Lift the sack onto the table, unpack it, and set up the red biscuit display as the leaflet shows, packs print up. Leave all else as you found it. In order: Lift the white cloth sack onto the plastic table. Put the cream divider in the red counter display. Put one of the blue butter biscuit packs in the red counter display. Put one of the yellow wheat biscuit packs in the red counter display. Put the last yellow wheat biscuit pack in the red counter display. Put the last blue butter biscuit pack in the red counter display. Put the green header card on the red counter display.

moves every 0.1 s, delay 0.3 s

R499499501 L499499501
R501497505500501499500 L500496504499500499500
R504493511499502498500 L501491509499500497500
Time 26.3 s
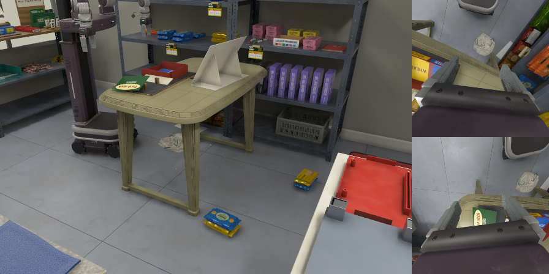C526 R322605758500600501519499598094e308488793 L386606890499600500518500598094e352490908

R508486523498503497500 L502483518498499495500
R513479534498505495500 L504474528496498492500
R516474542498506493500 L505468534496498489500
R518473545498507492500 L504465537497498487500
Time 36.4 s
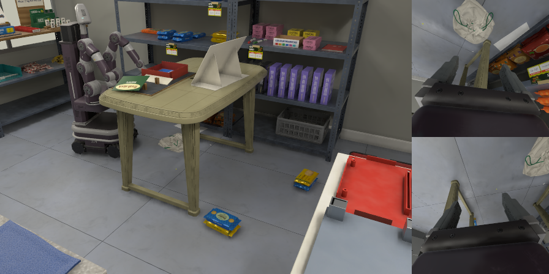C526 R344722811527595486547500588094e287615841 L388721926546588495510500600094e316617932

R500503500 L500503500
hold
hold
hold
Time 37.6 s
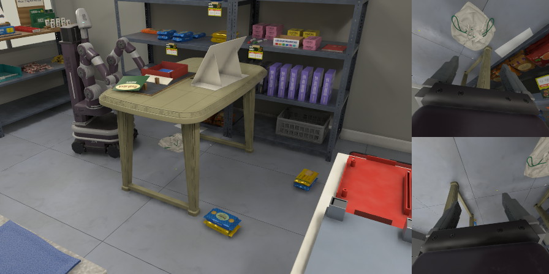C526 R344727811527595486547500588094e285622842 L396738923539592496511500599094e333629930

L524553486500502502500
L522553486500502501500
Re501500499 L519553487500502500500e528551489
Re501499500 L518554487500502499500e520554490
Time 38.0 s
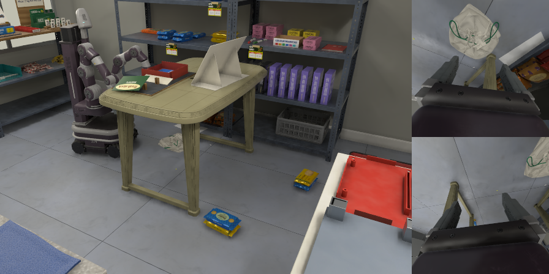C526 R344727811527595486547500588094e285622842 L407760918530595496514500599094e357645925

Re501499500 L517554487e514557490
Re501499499 L515555487500501497500e508559492
Re501499499 L513552489499501496500e502558494
Re501499499 L511549490499501495500e498556496
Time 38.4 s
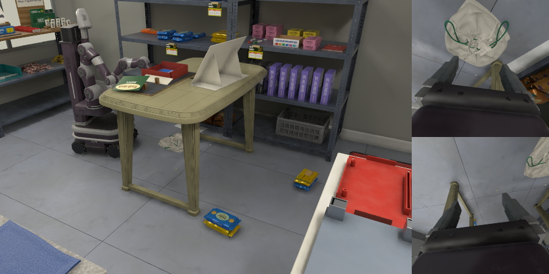C526 R344727811527595486547500588094e285622842 L416784912528596495517500599094e370667920

Re501499500 L510541492499501496500e498548497
Re501499499 L510535495500501497500e500541498
Re501498499 L511532497e504536498
Re499501501 L511530497499500498500
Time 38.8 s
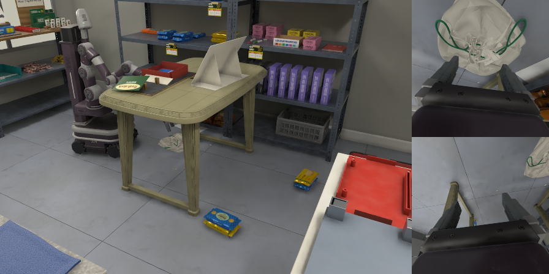C526 R344727811528595486547500588094e286621842 L422808907531595494518500598094e372692917

L512527497
L511525498
L511524499
L510522499
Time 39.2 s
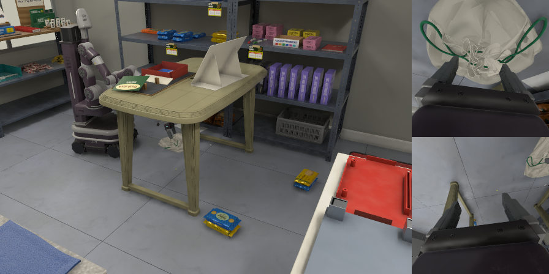C526 R344727811528595486547500588094e286621841 L426823905533594494519500598094e374708916

L507516499
L505509499500500499490
L503504500500500499490
L501502500500500500490
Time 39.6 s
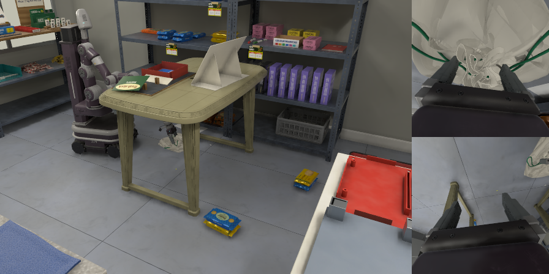C526 R344727811527595486547500588094e285621842 L431834904533594494519500598094e377720916

L500501500500500500490
L499500499499500500490
L498500499499500500490
L498501499500500500490
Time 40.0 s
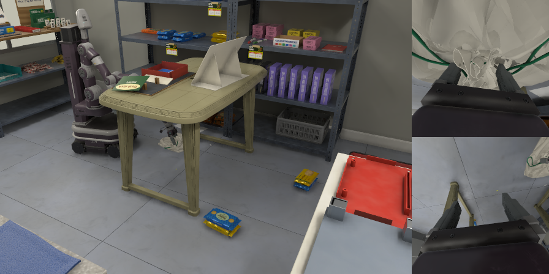C526 R344727811527595486547500588094e286621842 L432837905534594494518499598076e377724916

L499500499500500500490
L498501499499501500490
L498501499499501500490
L498501499500500500490
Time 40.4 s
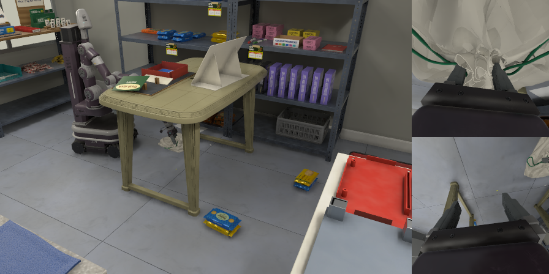C526 R344727811527595486547500588094e286621842 L432837905534594494518499598057e377724916

L498501499500500500490
L498501499500500500490
L498501499499500501490
L497502499499500501490
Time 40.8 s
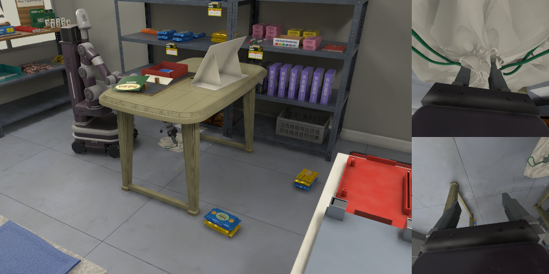C526 R344727811527595486547500588094e286621842 L432837905534594494519500598039e377723916

L497502499500500500490
L498502499500500500490
L498502499500500500490
L497502499500500500490
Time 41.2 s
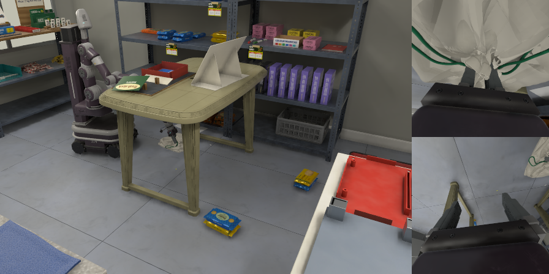C526 R344727811527595486547500588094e286621842 L432836905534594494519500598025e378723916

L497502499500500501490
L498503499499500501491
L498503499499500500491
L497502499500500500492
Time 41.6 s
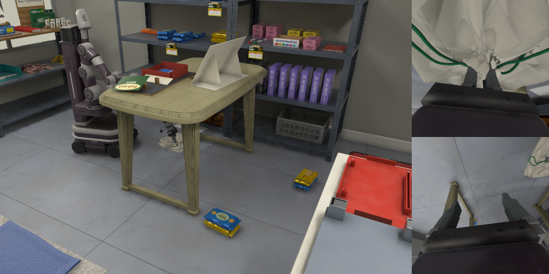C526 R344727811527595486547500588094e286621842 L432836905534594494519499598018e376723916

hold
hold
hold
hold
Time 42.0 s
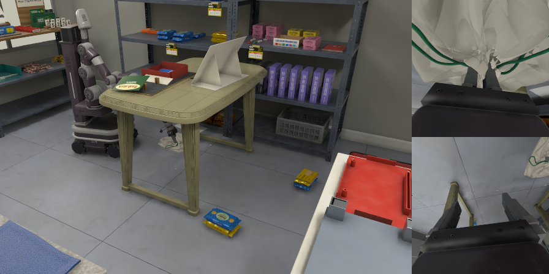C526 R344727811527595486547500588094e286621842 L432836904534594494518500598017e377723916

L498497499
L498489499
L498476499
L499463500
L500453500
